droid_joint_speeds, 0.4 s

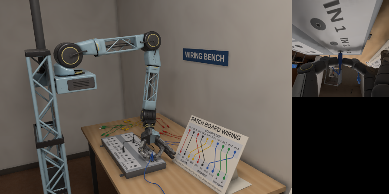R joints -3 80 -8 113 -81 37 104, 423 -243 66, -26 -70 -66, 95 -32 -3, 8, tips 0 -17 159, 30 119 161, 0 14 160, -30 119 162. Torso joints 823. Base. Camera -149 -1488 765, 39 89 -24, 91 -41 -5

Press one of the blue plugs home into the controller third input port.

[0.00, 0.02, 0.00, -0.02, 0.00, 0.00, 0.00, 1.00, 0.000, 0.028, -0.024, 0.000, -0.018, 0.017, 0.000, -0.051, -0.041, 0.000, -0.018, 0.016, 0.000, 0.000, 0.000, 0.000]
